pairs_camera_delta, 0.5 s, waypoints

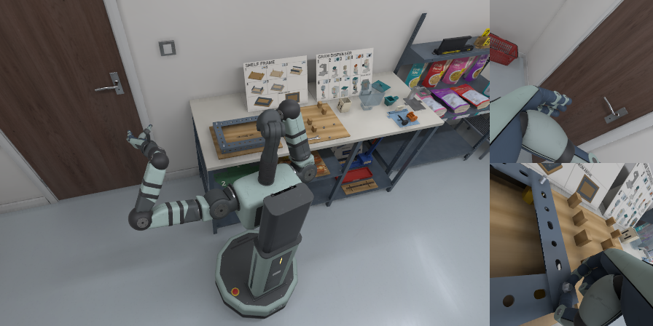R 179 -146 1686, -4 64 77, 57 -62 55, 3, tips 12 26 90, 16 48 91, 6 37 60, -8 34 53. L -447 -142 1260, -8 -74 67, 95 -26 -17, 81, tips 13 10 103, 18 -89 104, 3 -89 105, -11 -90 102. Base. Camera 2081, 4 -64 -77

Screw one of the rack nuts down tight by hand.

R: position x=-2 y=+0 z=+1 rotation rx=+0.0 ry=-0.1 rz=+0.0 grip=+1 thumb thumb_x=-8 thumb_y=+0 thumb_z=+0 index index_x=+8 index_y=+1 index_z=+1 middle middle_x=+0 middle_y=+0 middle_z=+0 ring ring_x=+0 ring_y=+0 ring_z=-1 | L: position x=-1 y=+0 z=+1 rotation rx=-0.1 ry=-0.1 rz=+0.0 | base forward=+0 left=+0 turn_left=+0.0
